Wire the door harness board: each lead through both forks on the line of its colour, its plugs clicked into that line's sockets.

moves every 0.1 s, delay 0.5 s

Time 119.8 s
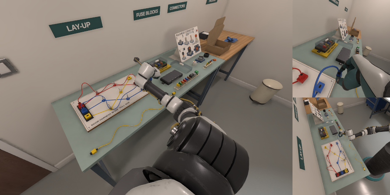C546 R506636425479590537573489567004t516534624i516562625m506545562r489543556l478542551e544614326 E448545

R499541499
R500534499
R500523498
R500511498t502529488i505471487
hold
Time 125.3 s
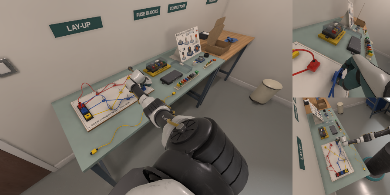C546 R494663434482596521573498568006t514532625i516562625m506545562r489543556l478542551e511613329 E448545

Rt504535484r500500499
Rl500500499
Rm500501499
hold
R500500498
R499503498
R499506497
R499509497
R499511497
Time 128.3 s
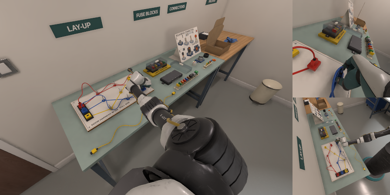C546 R493666435482596522573498568005t515534624i516562625m507546562r490543556l478542551e507611331 E448545

hold
R499506496
R498506498
hold
R498506497
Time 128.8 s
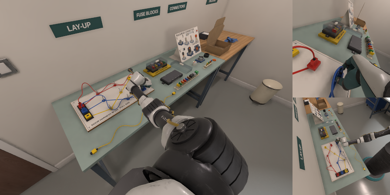C546 R493666434482596522573498568005t516534624i516562625m507546562r490543556l478542551e509613329 E448545

hold
hold
R499500498
R500494499
R500493499
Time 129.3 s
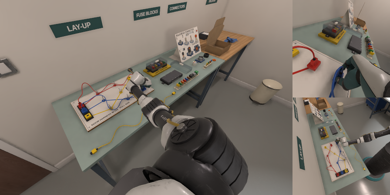C546 R493666434482596522573498568005t515534624i516562625m507546562r490543556l478542551e508612330 E448545

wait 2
R500494498t503526489i504474489
R501494497t501509497i501491497
R505493494502500501500t500499500i500501500
R509490489504500503500t500497500i500503500
R514485483507500506500t500495500i500504500
R516481480510500509500t500486500i500513500m500499505r500500503l500499504
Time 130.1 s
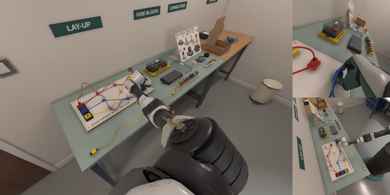C546 R493666433482596521573499568005t515534624i516562625m507546562r490543556l478542551e509613328 E448545

R516474480511499510500t500488500i500509500m500499506r500499504l500499503
R513462481510496510500t500493500i499504500m500500506r500498507l501498506
R506454483505492507500m500500506l501499503
R495459489495486501500m500499505r500501503l500500503
R485471496487482495500m500499504r500500502l500500502
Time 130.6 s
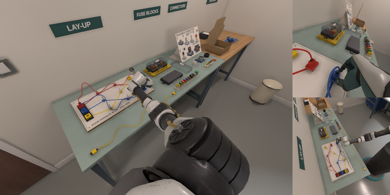C546 R496662431479594526573498568010t515530624i516566625m507546562r490543556l478542551e520618325 E448545

R481479501484478493500r500500502
R480484502484476494500
R482487501486475496500r500499501l501500501
R483489500488474498500r500499501
R484491499491473500500
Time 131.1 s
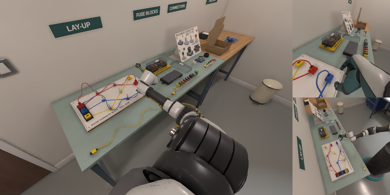C546 R499645423464588532566499575025t515519624i515574625m507544572r490541563l478540557e547616323 E448545

R484492499493473501500
R484494499495473503500
R484496499497472505500
R484497498500472507500
R485498498502473508500
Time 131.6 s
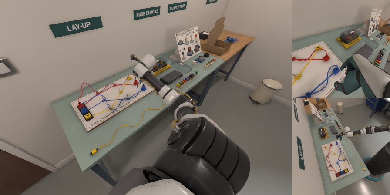C546 R491639422467594495532516593024t515519624i515574625m507544574r490540566l479539559e539609331 E448545

R486500497504474509500
R486501497506474510500
R486503496508475511500
R487504497509477511500
R490504497508482510500
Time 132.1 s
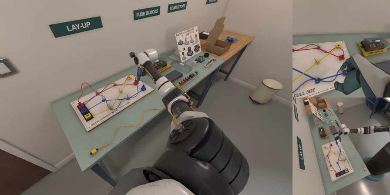C546 R483637421469591472485524596024t515519624i515574625m507544574r490540566l479539559e531603337 E448545

R492502497506487507500
R496500497504494504500
hold
hold
R501498497500500500500
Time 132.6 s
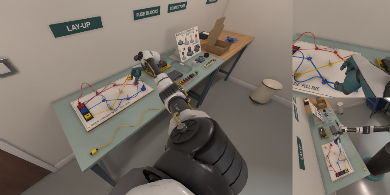C546 R476639420467589467442509581024t515519624i515574625m507544574r490540566l479539559e527599339 E448545

hold
hold
Rt500499501i500503501
Rt500491502i500512502
Rt500480501i500522501
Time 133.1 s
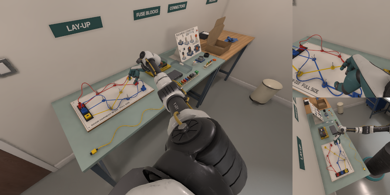C546 R473640420465588469433500574024t515519624i515574625m507544574r490540566l479539559e526598340 E448545

Rt500474498i500525497
Rt501478497i501518496
hold
Rt500495499
hold
Rt500502500i500499500
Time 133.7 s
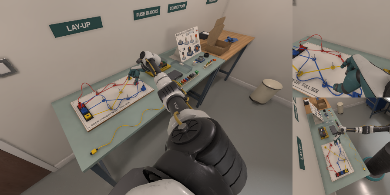C546 R474640420465588469433500574041t515509626i515588627m507544574r490540566l479539559e526597340 E448545

R495499491501498498500t500512501i500489500
R487500482502496496500t500515501
R477503469504494494500t500514497i500493498
R469505459505492492500t500511491i500491487
R464507452506491492500t500512483i500489482
R462507451507491494500t501510486i501491485
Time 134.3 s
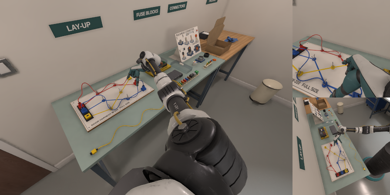C546 R474640420465588469433500574068t515489623i516600626m507544574r490540566l479539559e526597340 E448545

R463510452507492496500t501511492i501491494
R466512455507494497500t501510497i501489499
R476522468505496498500t500505499i500495500
R488532483i501495500
R498534495
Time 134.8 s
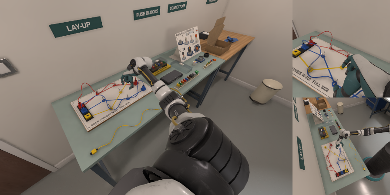C546 R462643406478593472426503567036t516511615i516580614m507544574r490540566l479539559e528608333 E448545

R501528499t500501500
R500516499t501503500i500499500
Rt501504500
R500499498t500502499i500497499
Rt500499500i499500500
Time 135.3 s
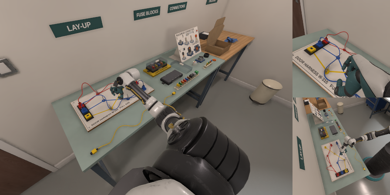C546 R449653389485597479420500560018t517523606i517569608m507544574r490540566l479539559e524621322 E448545

Rt500501500i500501500
R500500499t500500501i500501500
R498505497t500503499i500497499m500500499r500500499
R496511494t500501500i500499500m500500501r500501500
R494519490m500500501r500500501
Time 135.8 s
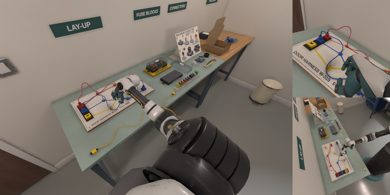C546 R449661388485597479420500560013t517526606i517566608m507544574r490540566l479539559e523623320 E448545

R494524489r500500501
R496525492i500501500
R498520497
R500513499
R500507499
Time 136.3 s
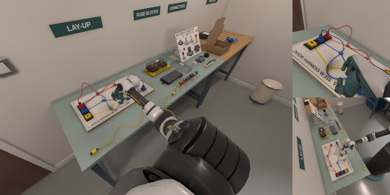C546 R448663388485597479420500560011t517528606i518565607m507544574r490540566l479539559e522624319 E448545

hold
hold
Rt500502500i500498500
Rt500505500i500495500
hold
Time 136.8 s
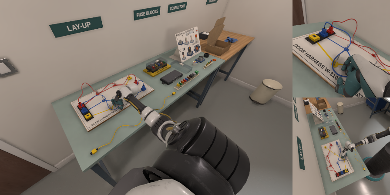C546 R447675385485597479420501560012t517528607i517566608m507544575r490540566l479539559e519627316 E448545

Ri500495500
Ri500495500
Rt500502500i500495500
Rt500502500i500495500
Rt500503500i500495500
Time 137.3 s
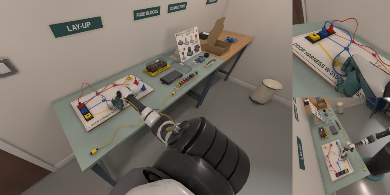C546 R446675385485597479420500560008t517530606i518563608m507544575r490540566l479539559e519627316 E448545

Rt500503500i500495500
Rt500503500
Rt500503500i500497500
Rt500503500i501496499
Rt500504500i501495499
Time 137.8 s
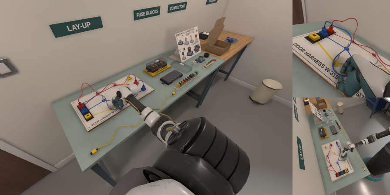C546 R446675385485597479420500560000t517534606i519556608m507544575r490540566l479539559e519627316 E448545

hold
Rt500502499i500497498m500500499r500500499
Rt500505497i501494496m500500497r500500497l500500498
Rt501508495i502492494
Rm500500497r500500497l501500497
Rm500500497r500500497
Rm500500497r500500497l501501498
Rm500500497r500500497l500500498
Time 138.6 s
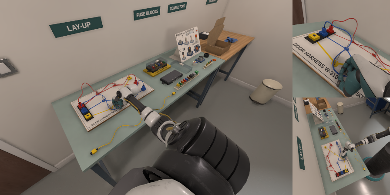C546 R446675385485597479420500560000t518538607i519551609m507544574r490540566l479539559e519627316 E448545

Rm500500497r500500497l500500498
R500497498m500500497l500500498
R500492495m500500497r500501497l500501498
R500484492t501508496m500500497l500501498
R500473490t500505498i501494497
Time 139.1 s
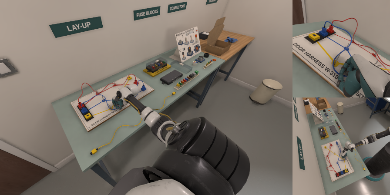C546 R446675385485597479420500560000t518538606i519551608m507544569r490540561l479540555e519627316 E448545

R498466490500502500500t500504498i501496497m500501499r500502499l500501499
R494459494500506501500m500501501r499502500l500500501
R487461502500510500500r499501501
R477472516500516500500
R467484529500521500500m500499501
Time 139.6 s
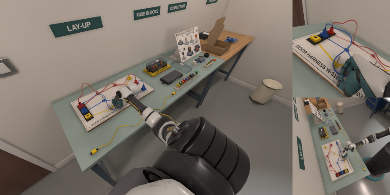C546 R447672383485597479420500560000t518538607i519551608m507544564r490541557l478541552e521627315 E448545

R463495537500524500500i501495497r500500501
R463500539500522500500t500505498
R466506535501517500500t500506497i501494496m500501499r500500499l501500499
R472510529501511500500i501493496r500501498
R481511519t500507496i501492495m500501498l500501499
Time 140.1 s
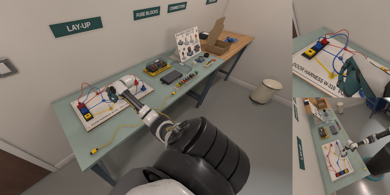C546 R440656386481597482431500573000t518538607i519552608m507545565r490542558l478541553e517627316 E448545

R488509512501502500500t501508496l500501499
R495505505r500500499
Rt498507497i497494496
R500498499t498505498i496497497
Rt499504498m499499501r500500501l500499501
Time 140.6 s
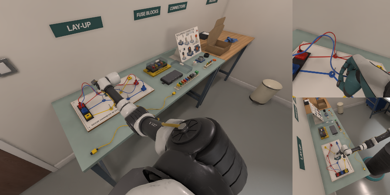C546 R424658403477596487455501589000t518538607i519551608m507545564r490543557l479541552e492615319 E448545

hold
Rm500499502r500499502l501499502
hold
Ri501495497
R500499498
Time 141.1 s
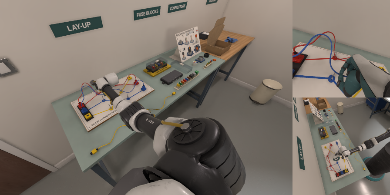C546 R422661406477597488456500590000t518538607i519552609m507545563r490543556l478542551e486610321 E448545

R501502497
R501507496
R501514496
R500518497m500500501
R501520498
R501519499
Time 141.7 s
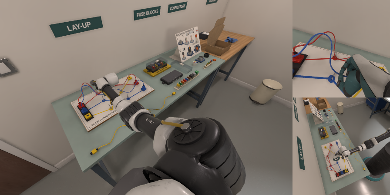C546 R422661406477597488456500590000t518538607i519552608m507544565r490542559l479541553e486610321 E448545

R502517500
R502511500
R502505499
hold
R501498498
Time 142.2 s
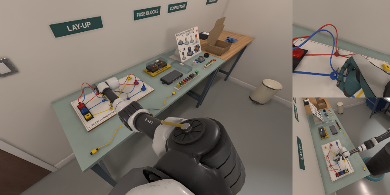C546 R422670405477596488456500590000t518538607i519552608m507544566r490542559l479541553e485609321 E448545

hold
hold
hold
Rt500499500i500501499m500500502r500500502l500500501
Rt499489501i498513500m499501504r500499505
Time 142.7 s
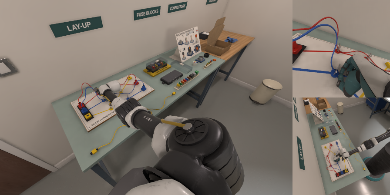C546 R422674406476596488456500590000t518538607i519552608m507544566r490542559l479541553e483605322 E448545

Rt499485499i497522500m500500504l500499505
Rt499484501i498520500r500500503
Rt500489501i499511499m500499505r500500502l500499504
Rt500495500r500500502
hold
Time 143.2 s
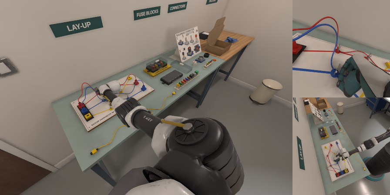C546 R422675406477597488456500590000t517537607i519553608m507544567r490542560l478541554e482605322 E448545

Rr500499501l501500501
hold
hold
hold
hold
